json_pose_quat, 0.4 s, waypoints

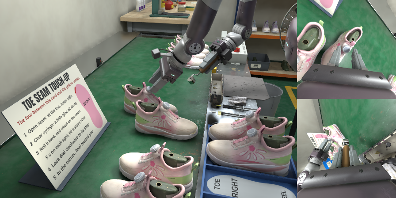R 417 -232 127, 50 63 -60, -37 -47 -80, 22. L 552 -12 115, 62 1 -79, 45 -82 34, 36. Base. Camera 197 795 512, 38 -80 -46, -91 -42 0
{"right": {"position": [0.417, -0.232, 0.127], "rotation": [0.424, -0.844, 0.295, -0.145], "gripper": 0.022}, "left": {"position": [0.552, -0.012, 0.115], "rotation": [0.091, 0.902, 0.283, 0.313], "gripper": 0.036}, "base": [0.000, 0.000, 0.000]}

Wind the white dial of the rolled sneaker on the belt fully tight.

{"right": {"rotation": [0.425, -0.843, 0.294, -0.145], "gripper": 0.012}, "left": {"position": [0.559, -0.012, 0.102], "rotation": [0.131, 0.864, 0.385, 0.298], "gripper": 0.022}}
